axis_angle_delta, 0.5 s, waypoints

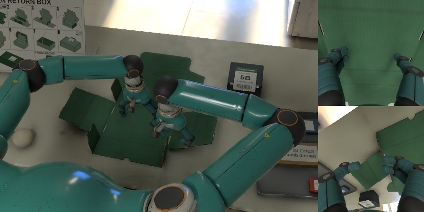R 432 -145 118, 9 -4 -99, 36 93 0, 45, tips 0 -31 130, 12 31 130, -12 31 131. L 560 10 32, -1 -1 -100, 1 100 -1, 108, tips 0 64 146, 12 -61 147, -12 -61 147. Base. Camera -245 -333 1061, 63 21 -75, 25 -97 -6

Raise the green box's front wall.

right position: -1.3 3.0 -4.7; rotation: 0.01 0.28 0.96 20.5; gripper: 3.0; thumb: 0.0 0.7 -0.2; index: 0.0 -0.7 -0.1; middle: 0.0 -0.8 -0.1
left position: -0.9 3.0 -0.4; rotation: 0.20 0.97 -0.13 0.2; gripper: 10.6; thumb: 0.0 -0.2 -0.1; index: 0.0 0.0 0.0; middle: 0.0 0.0 0.0
base: 0.0 0.0 0.0
